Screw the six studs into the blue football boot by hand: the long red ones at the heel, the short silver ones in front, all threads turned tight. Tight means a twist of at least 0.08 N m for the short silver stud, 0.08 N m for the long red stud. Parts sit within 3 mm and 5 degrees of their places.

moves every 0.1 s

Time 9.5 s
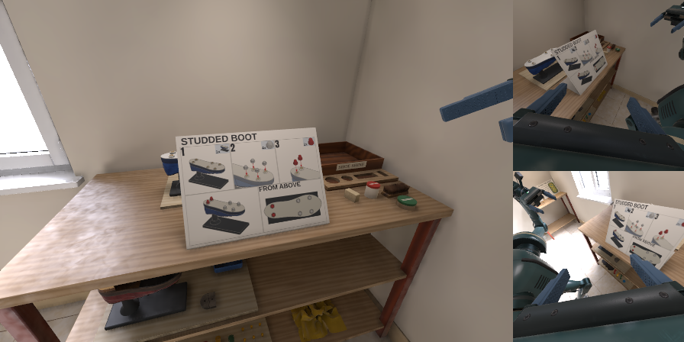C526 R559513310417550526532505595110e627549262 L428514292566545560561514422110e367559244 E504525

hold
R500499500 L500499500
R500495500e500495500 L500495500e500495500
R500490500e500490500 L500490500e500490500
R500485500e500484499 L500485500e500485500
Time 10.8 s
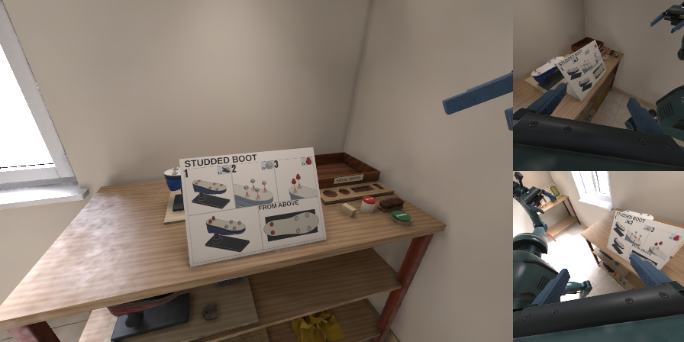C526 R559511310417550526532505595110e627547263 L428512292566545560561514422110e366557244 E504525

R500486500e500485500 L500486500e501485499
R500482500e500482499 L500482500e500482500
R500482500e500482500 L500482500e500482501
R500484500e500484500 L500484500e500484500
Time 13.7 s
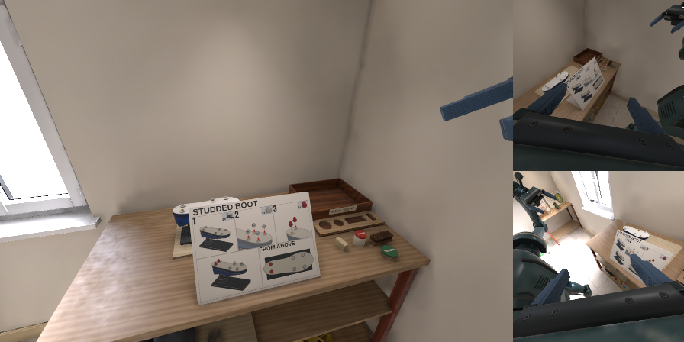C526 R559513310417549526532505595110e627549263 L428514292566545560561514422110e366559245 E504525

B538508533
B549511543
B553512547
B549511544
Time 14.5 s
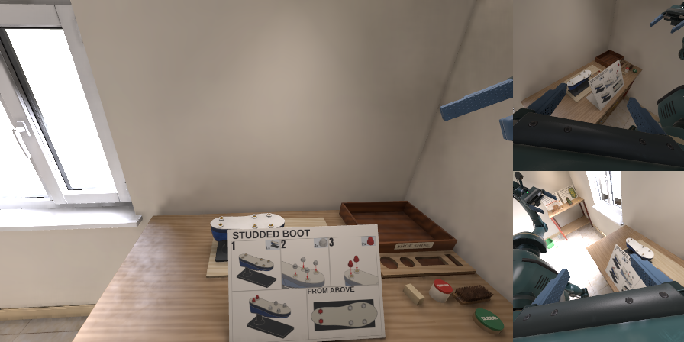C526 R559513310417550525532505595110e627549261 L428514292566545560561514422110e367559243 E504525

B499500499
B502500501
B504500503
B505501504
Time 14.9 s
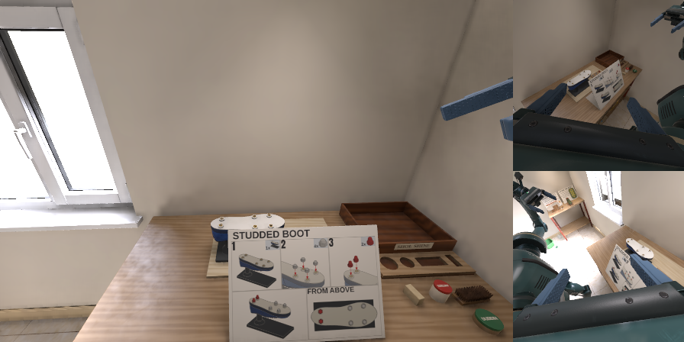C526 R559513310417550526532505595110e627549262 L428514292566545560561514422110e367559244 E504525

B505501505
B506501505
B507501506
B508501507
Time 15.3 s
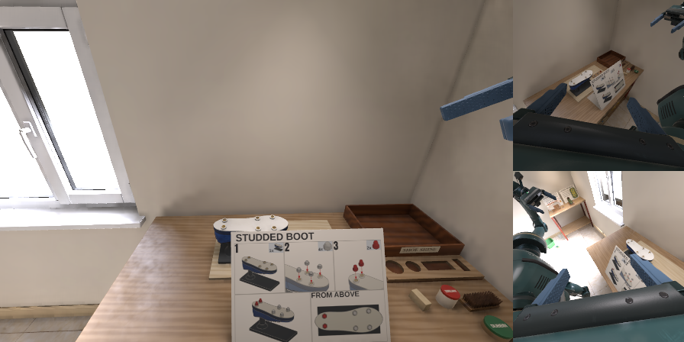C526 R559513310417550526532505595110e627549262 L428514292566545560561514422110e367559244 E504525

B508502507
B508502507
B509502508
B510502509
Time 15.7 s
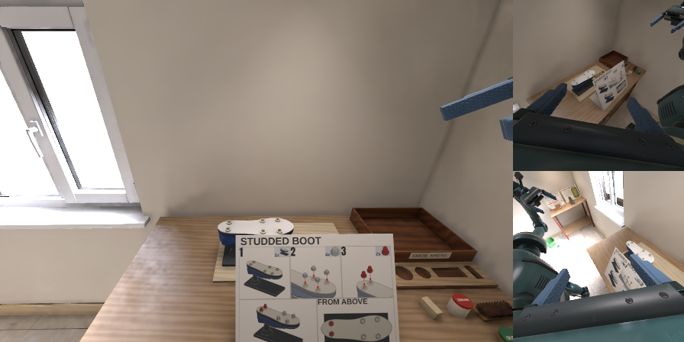C526 R559513310417550526532505595110e627549262 L428514292566545560561514422110e367559244 E504525

B510502509
B510502509
B510502509
B511502509
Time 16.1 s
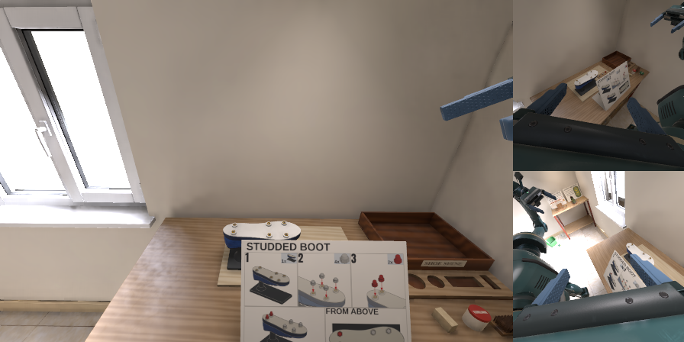C526 R559513310417550526532505595110e627549262 L428514292566545560561514422110e367559244 E504525

B511502509
B511502510
B510502510
B510502509
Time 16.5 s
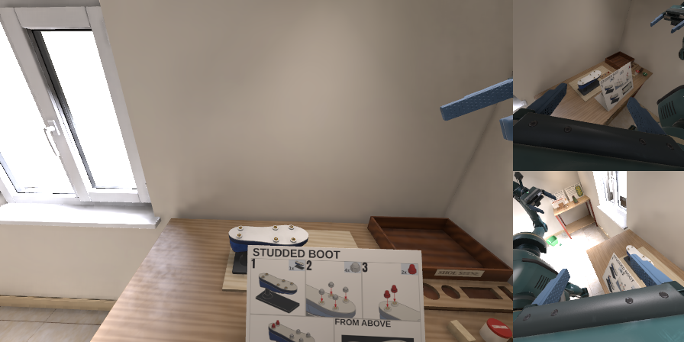C526 R559513310417550526532505595110e627549262 L428514292566545560561514422110e367559244 E504525

B510502508
B510502509
B510502509
B509502508
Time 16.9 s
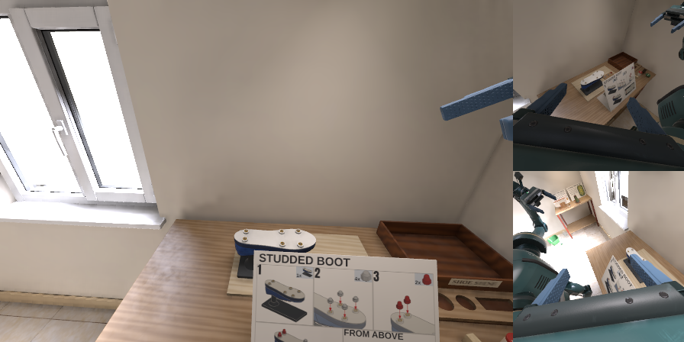C526 R559513310417550526532505595110e627549263 L428514292566545560561514422110e367559244 E504525

B508502507
B507501506
B507501506
B506501506
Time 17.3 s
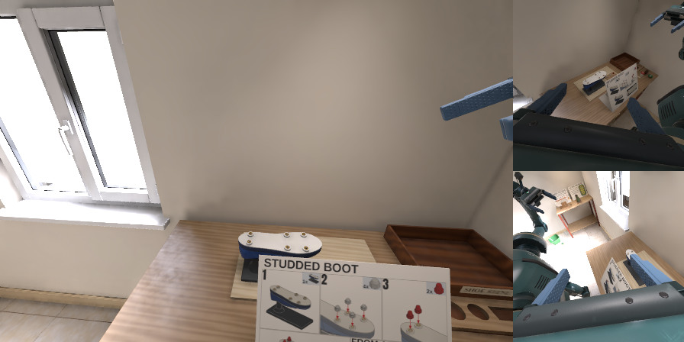C526 R559513310417550526532505595110e627549263 L428514292566545560561514422110e367559244 E504525

B506501505
B505501504
B504501503
B503501503
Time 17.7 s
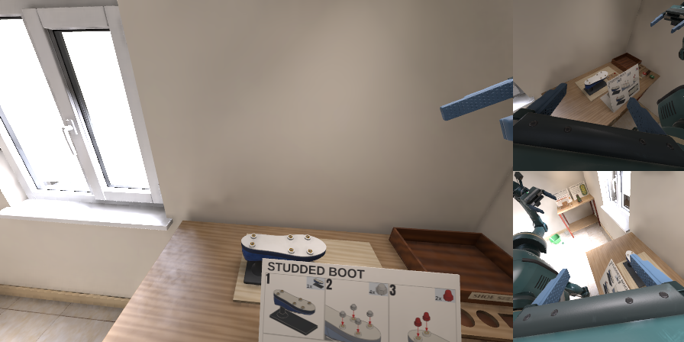C526 R559513310417550526532505595110e627549262 L428514292566545560561514422110e367559244 E504525

hold
hold
hold
hold
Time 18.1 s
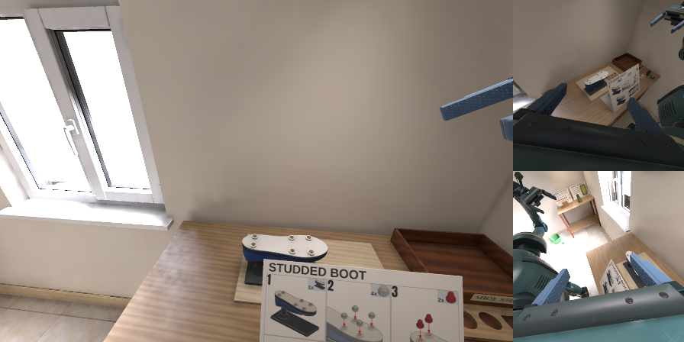C526 R559513310417550526532505595110e627549262 L428514292566545560561514422110e367559244 E504525

hold
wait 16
E491505
E468518
E436535
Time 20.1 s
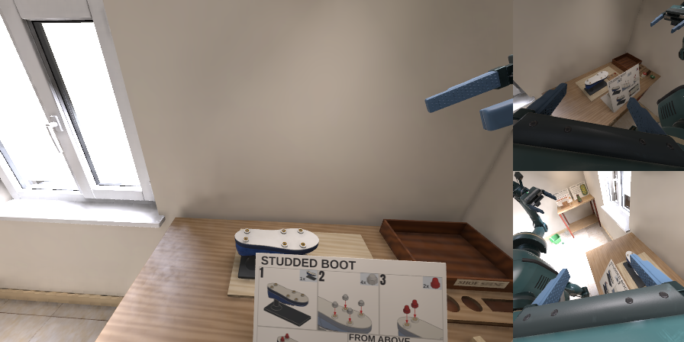C527 R556512313416550522528505596110e626548267 L426514289563545563564514425110e366558239 E502526

E409549
E399555
E411549
E441532
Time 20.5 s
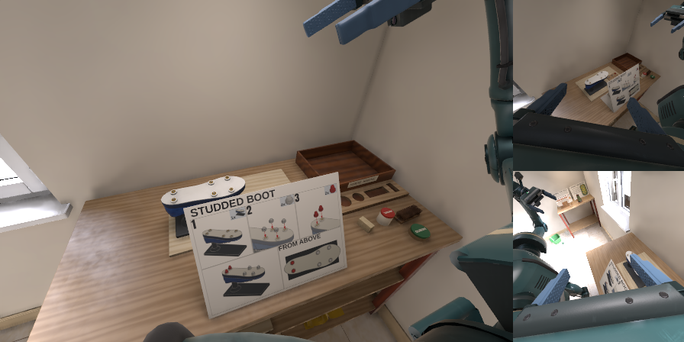C541 R515507330414550486486505599110e598543317 L406508255532545583590514458110e373553184 E477540

hold
hold
hold
hold
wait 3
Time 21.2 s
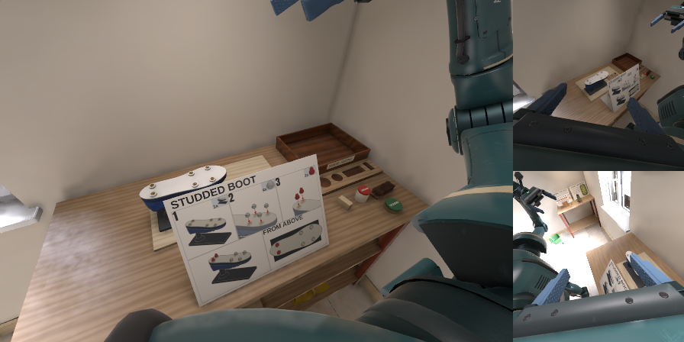C543 R508507331415550480480505598110e592542324 L405508249526545585592514464110e377552176 E473542

B499499505
B498498516
B497496529
B497495540
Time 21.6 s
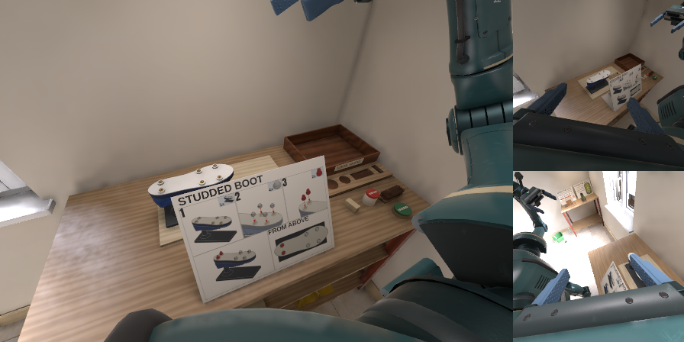C543 R508506331415550480480505598110e593542323 L405508249526545585592514464110e376552178 E473542

B496493551
B494492561
B493491567
B493490573
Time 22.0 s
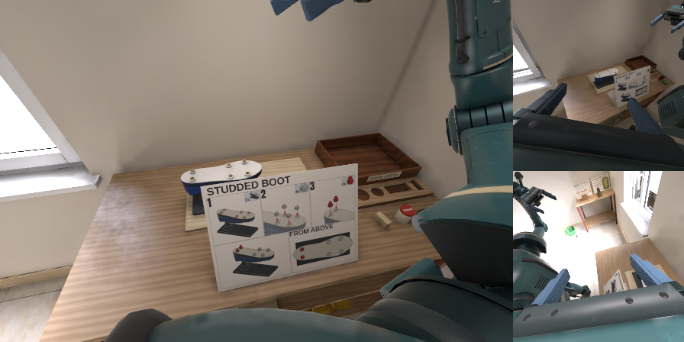C543 R508506331416550480479505598110e594542322 L405508249526545585592514464110e375552179 E473542

B493490576
B493490578
B493490576
B493490573
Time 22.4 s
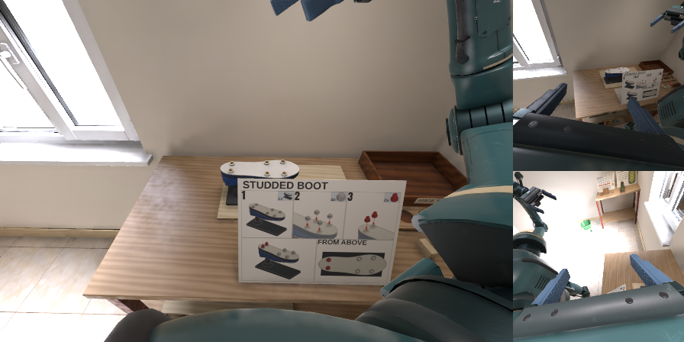C543 R508507331416550480479505598110e594542322 L405508249526545585592514464110e375552180 E473542

B494490570
B495491563
B495493554
B496495543
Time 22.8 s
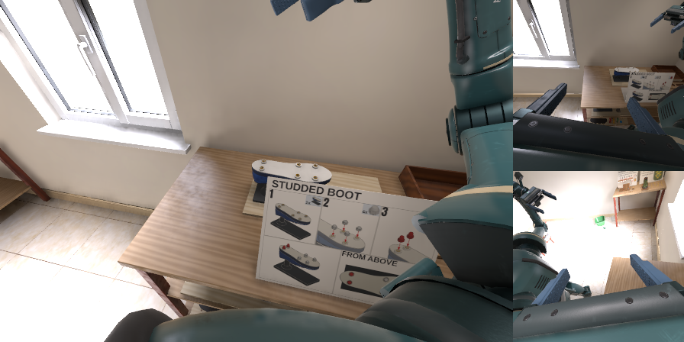C543 R508507331416550480479505598110e593542323 L405508249526545585592514464110e375552178 E473542

B497496532
B498497521
hold
hold
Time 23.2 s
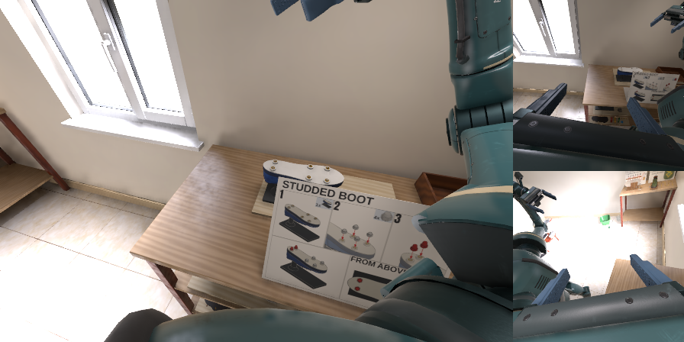C543 R508507331416550480479505598110e591542324 L405508249526545585592514464110e377552176 E473542

hold
hold
hold
E497500
E481498
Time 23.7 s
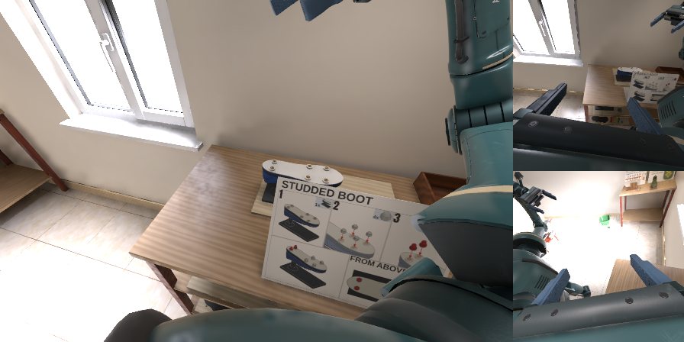C543 R507507331416550479479505598110e591542325 L405508248525545586593514465110e377552175 E473542

E452493
E422489
E407486
E413487
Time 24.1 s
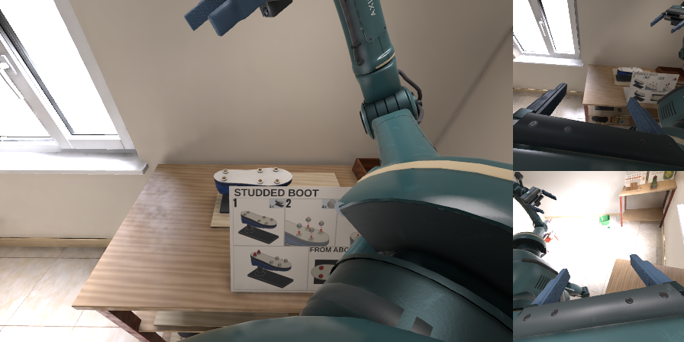C540 R476507328426550454450505586110e557543348 L403509218498545589599514495110e399553139 E455539

E441491
hold
hold
hold
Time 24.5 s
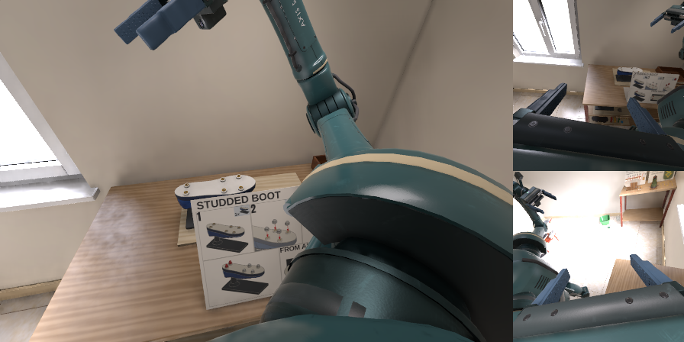C539 R461508323434550444437505578110e538544355 L406509203484545588598514510110e414554125 E446538

hold
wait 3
R499501501500501499500
R497506506500504497500
R493512512499509495500
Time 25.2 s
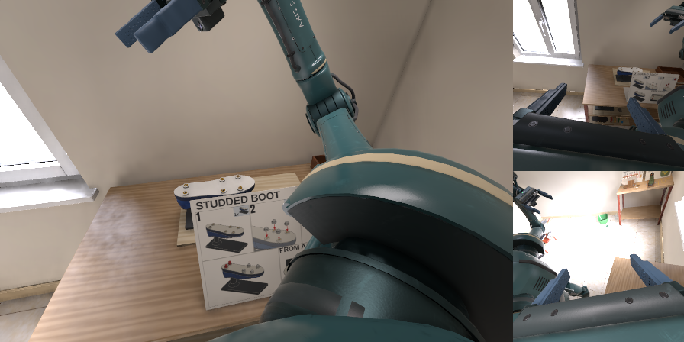C539 R460509324434551445439506579110e538544355 L406509203484545588598514510110e414554125 E446538

R490519520498514492500e514497498
R489527528498518489500e517495498
R491534536498523486500e521494497
R494541544498528485500e523496495
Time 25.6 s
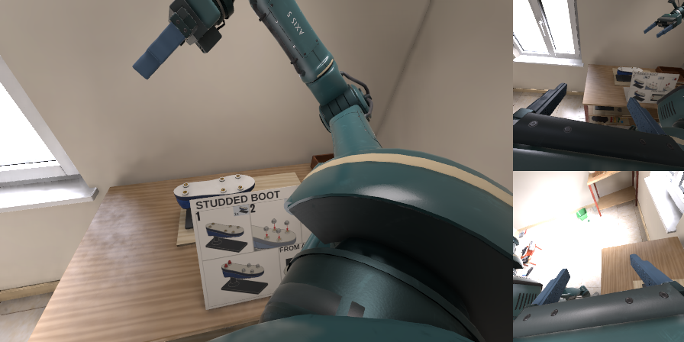C539 R456522338430562465469517593110e545542354 L406509203484545588598514510110e414554125 E446538

R500547552498531484500e528496494
R509554558499534484500e530497492
R520559563499536484500e533496488 Le500499500
R532562563500537484500e533497486
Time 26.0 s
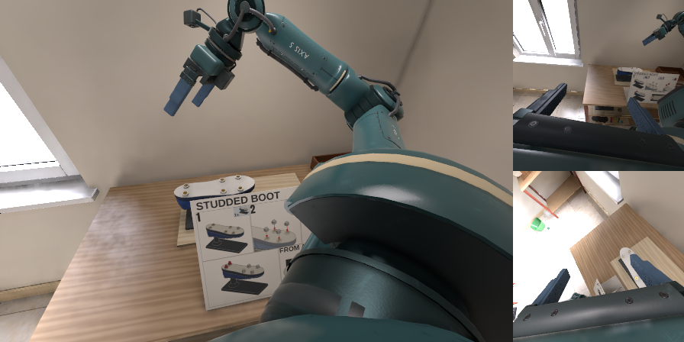C539 R461547363438578498523521595110e558541350 L406509203484545588598514510110e414554125 E446538

R543562562500537485500e533499484
R554563558501537486500
R563563552502536487500
R569560543503534488500e532500478 Le500500501
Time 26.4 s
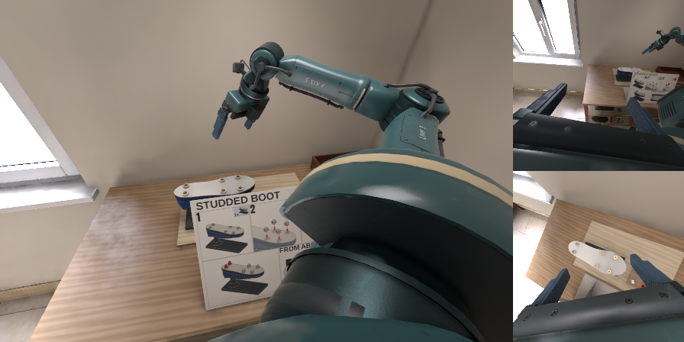C539 R486574387462588527571509569110e572540342 L406509203484545588598514510110e414554125 E446538

R572556533503531489500e529503479
R572552525503528491500e528504478
R569548515502524492500e524502479
R563542508502520493500e521503479 Le501500500
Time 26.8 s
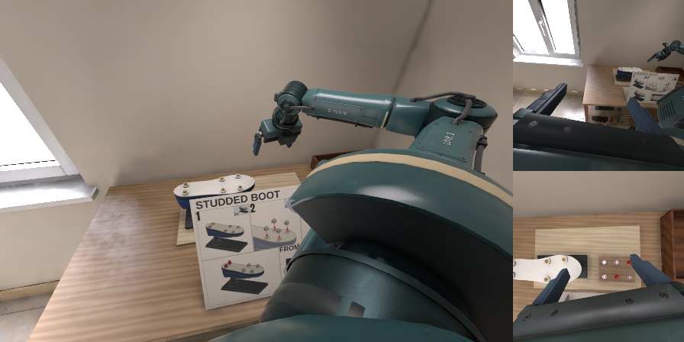C539 R516595396487590541593497537110e584540333 L406508203484545588598514510110e414553125 E446538

R554535502502517494500e517502482
R545529498501514495500e513502486
R535524496501510496500e511503488
R524516497501507497500e507502492
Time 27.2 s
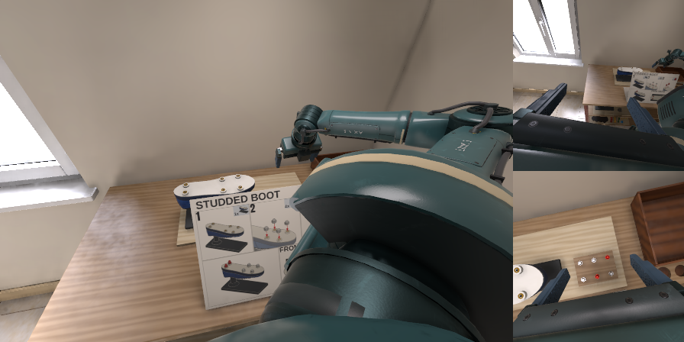C539 R534606395501590544598490519110e590541326 L406508203484545588598514510110e414553125 E446538

R514509498500504498500e504500496
R506503499e502500499
Re501500500
R500500500
hold
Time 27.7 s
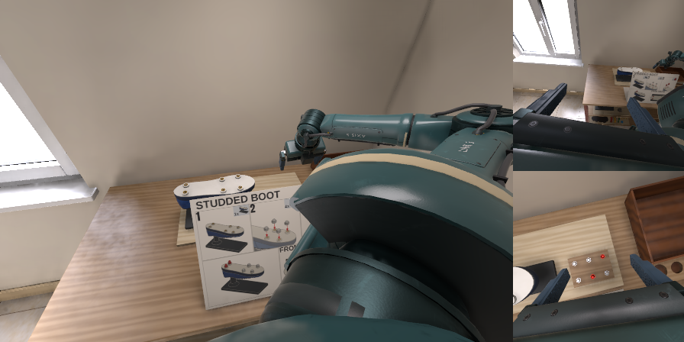C539 R536608395503590544598489517110e591541324 L406509203484545588598514510110e414553125 E446538

R500501499499500500460
R504509495494500500460
R508517491488500501460
R509522489484499501460
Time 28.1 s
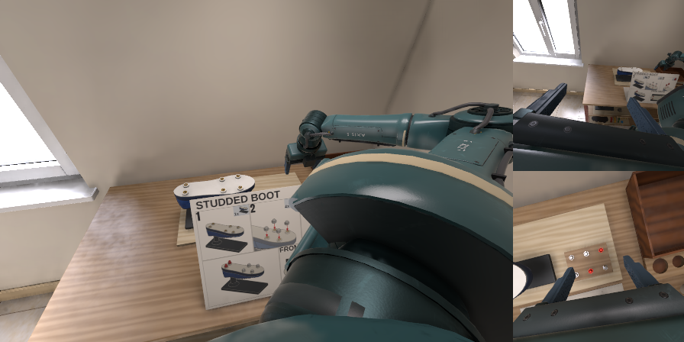C539 R538613392502595533598492518083e591541325 L406509203484545588598514510110e414553125 E446538

R509523488483499501460
R508524488482499501460
R508525489483499501460
R507529490486500501468
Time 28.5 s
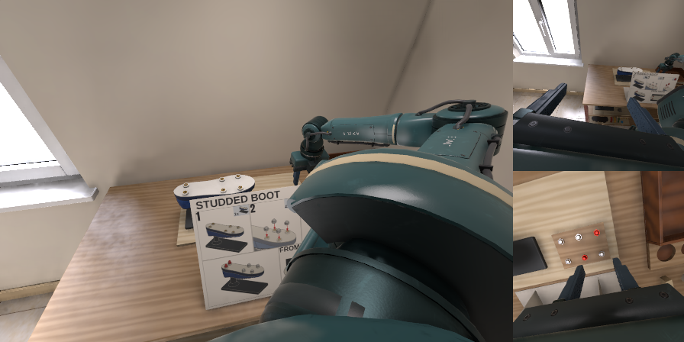C539 R542624387501600508598498520047e587541329 L406509203484545588598514510110e414553125 E446538

R507534492490500501500
R504540495494500501500
R502543498
R501536499
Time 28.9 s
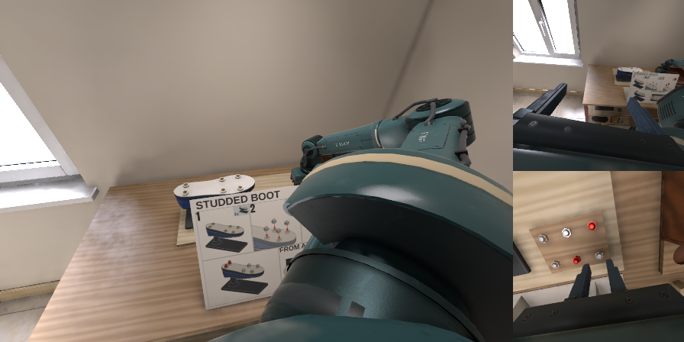C539 R544641385500600500598500520029e581542335 L406509203484545588598514510110e414553125 E446538

R500525500
R500513500
hold
hold
R500500500
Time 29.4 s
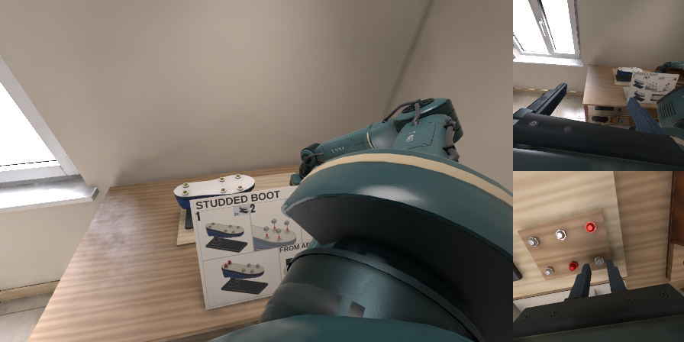C539 R544646385500600500598500520029e578543338 L406509203484545588598514510110e414553125 E446538

hold
hold
R501506500
R501511501
R500512502
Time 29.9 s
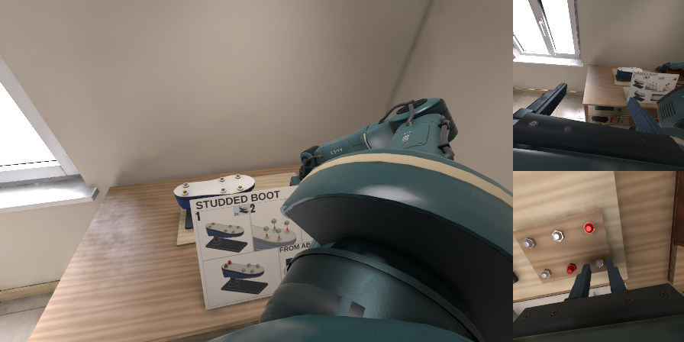C539 R544649386500600500598500520029e577543339 L406509203484545588598514510110e414553125 E446538

R500511501
R500509500
R500506500
hold
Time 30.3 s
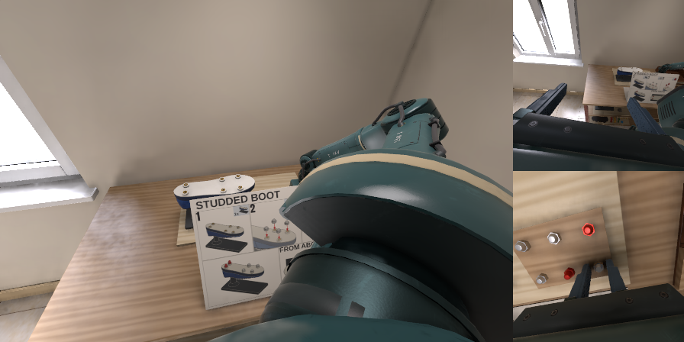C539 R545652386500600500598500520029e574544341 L406509203484545588598514510110e414553125 E446538

hold
hold
R499500500500500500471
hold
hold
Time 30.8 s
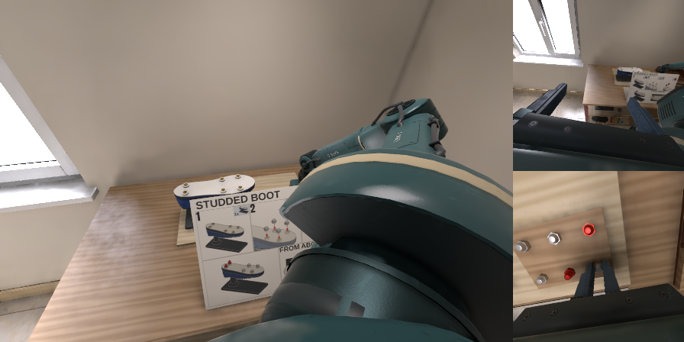C539 R544652386500600500598500520016e574544341 L406509203484545588598514510110e414553125 E446538

hold
hold
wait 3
R500489500
R501477500
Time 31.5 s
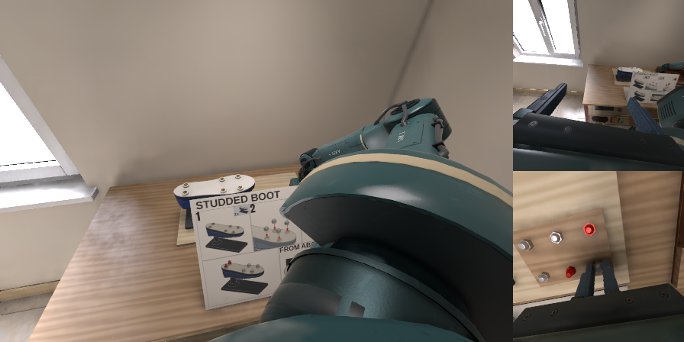C539 R544649386500600500598500520015e575544340 L406509203484545588598514510110e414553125 E446538

R501464499
R501456499500498500500
R500451500500488500500
R500452500499475499500e517497484
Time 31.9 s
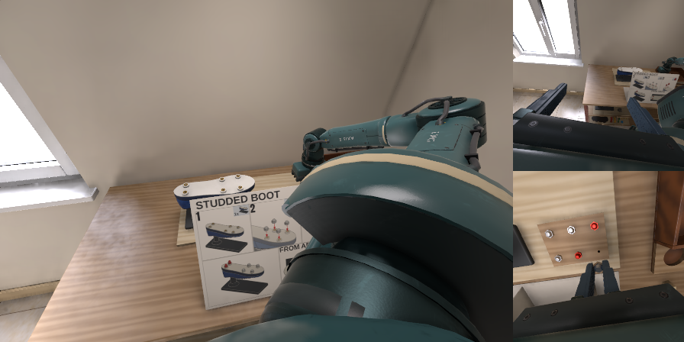C539 R544630386500600501595500532015e584541333 L406509203484545588598514510110e414553125 E446538

R499453499500462499500e513500487
R496456499500454500500e509501489
R488461498500450500500
R477467496500449499500
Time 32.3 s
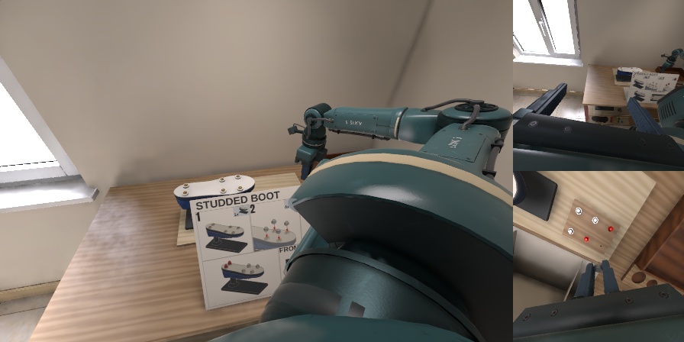C539 R540612385500600501553499585015e588541328 L406509203484545588598514510110e414554125 E446538

R466478495500449499500
R460488495500450500500
R457496494500450500500
R456499494500450500500
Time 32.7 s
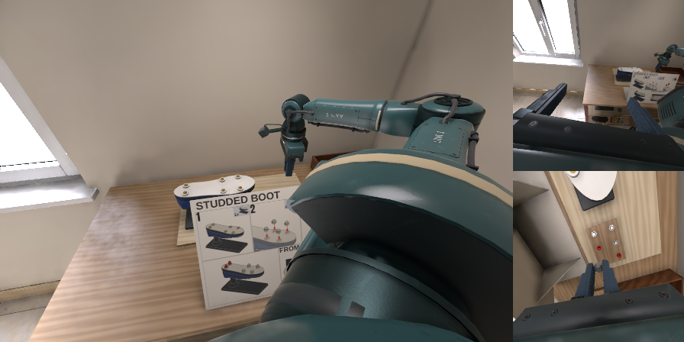C539 R523608383500600500481500598015e582541334 L406509203484545588598514510110e414554125 E446538

R455500494500450500500
R455500494500449500500
R456500494500449500500
R456500494500450500500
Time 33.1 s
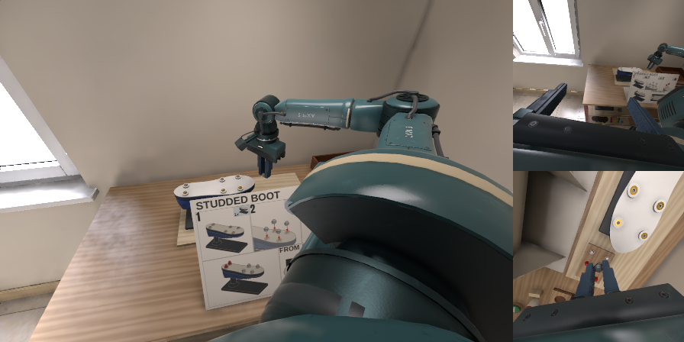C539 R504607380500600500418500558015e571542343 L406509203484545588598514510110e414554125 E446538

R456500494500450501500
R459500494501453501500e470500515 Le500499500
R467500495501462500500
R476499497501474500500
